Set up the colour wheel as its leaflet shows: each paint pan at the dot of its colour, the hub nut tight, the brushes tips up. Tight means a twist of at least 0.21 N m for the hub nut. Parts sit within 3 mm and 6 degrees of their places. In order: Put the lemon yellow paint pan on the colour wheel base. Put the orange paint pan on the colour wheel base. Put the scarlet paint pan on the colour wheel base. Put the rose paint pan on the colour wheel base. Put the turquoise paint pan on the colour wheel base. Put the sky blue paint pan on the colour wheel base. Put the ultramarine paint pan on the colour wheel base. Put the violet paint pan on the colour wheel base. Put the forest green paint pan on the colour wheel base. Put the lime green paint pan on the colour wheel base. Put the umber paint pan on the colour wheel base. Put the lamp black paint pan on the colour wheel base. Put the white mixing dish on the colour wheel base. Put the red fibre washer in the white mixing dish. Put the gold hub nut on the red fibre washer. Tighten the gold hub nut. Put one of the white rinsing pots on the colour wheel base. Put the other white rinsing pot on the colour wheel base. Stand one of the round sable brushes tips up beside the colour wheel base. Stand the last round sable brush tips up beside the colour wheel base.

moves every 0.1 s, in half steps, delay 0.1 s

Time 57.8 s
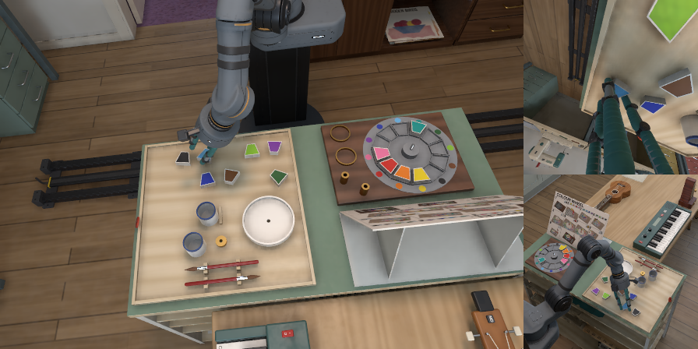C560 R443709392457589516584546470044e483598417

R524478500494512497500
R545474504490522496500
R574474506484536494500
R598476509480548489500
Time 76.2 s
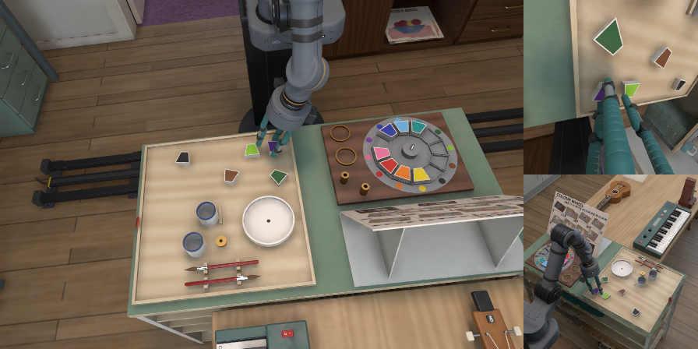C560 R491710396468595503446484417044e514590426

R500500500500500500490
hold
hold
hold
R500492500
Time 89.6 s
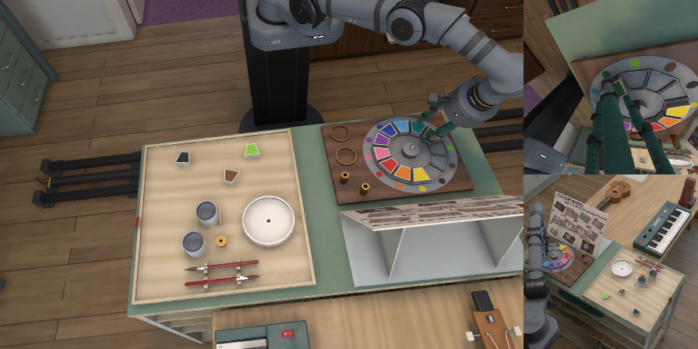C560 R602705399481595527553532422053e573629421

R460474499492526512500
R435476497485542519500
R415480498480556525500
R402486497477564528500
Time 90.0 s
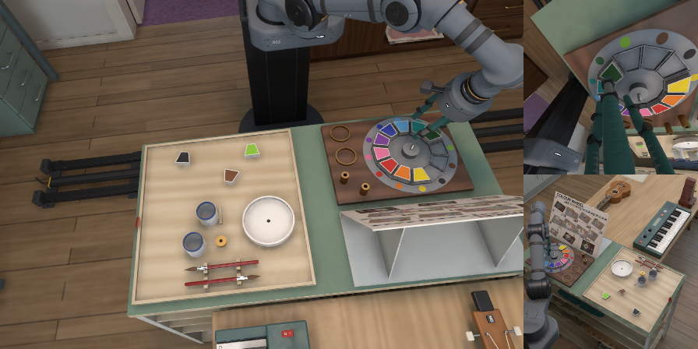C560 R591700399477595523529529409053e565616422

R395492496474568531500
R392498496471570531500
R392500496469570528500
R392500496467570527500e458458510
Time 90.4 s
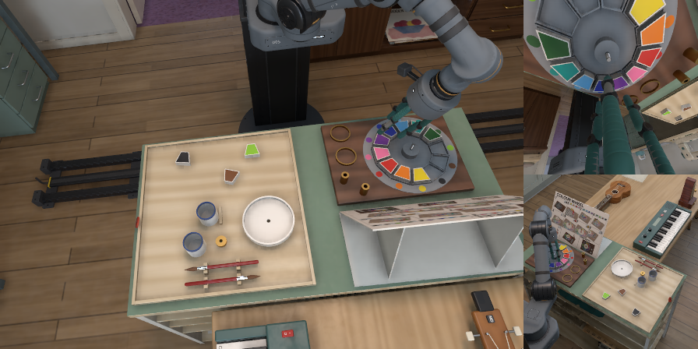C560 R569699398468593517476509403053e553605424

R392500496466570525500
R397500497463568526500
R395500496463568526500
R395500496461566524500
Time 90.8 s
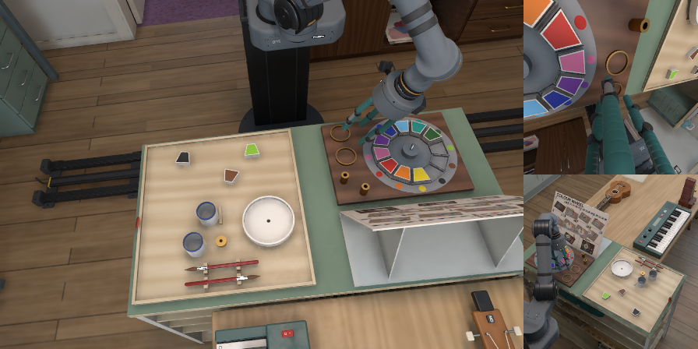C560 R546699397459591510433478430053e544598426

R396502494457566523500
R398502495454566520500
R398500495454564520500
R398500495453564519500
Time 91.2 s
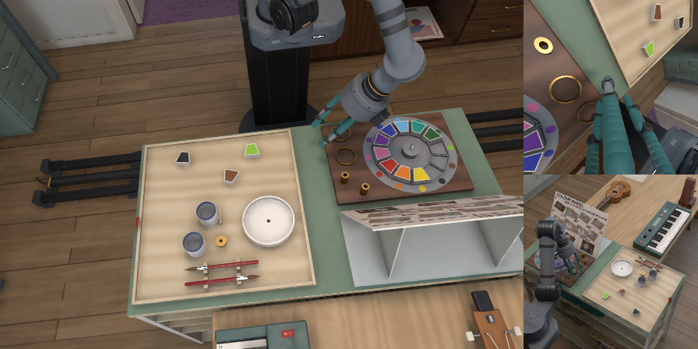C560 R523700396450586504415451481053e535594427

R399502494451562517500
R401502495450560516500
R399502497448558515500
R401506495450554513500
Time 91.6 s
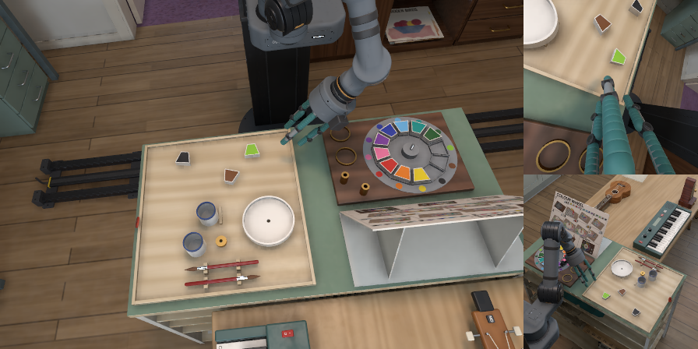C560 R501700395441581499425446538053e527593426

R405508494451550512500
R418510495459540509500
R432510497466530507500
R453510498476522505500
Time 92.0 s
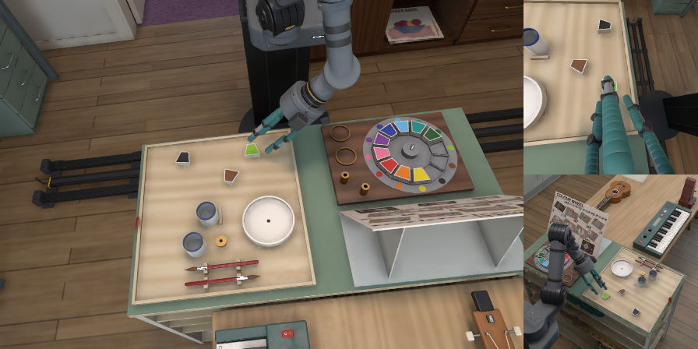C560 R482702395435575494448460575053e519594423

R472506498486514503500
R487502499493506502500
hold
hold
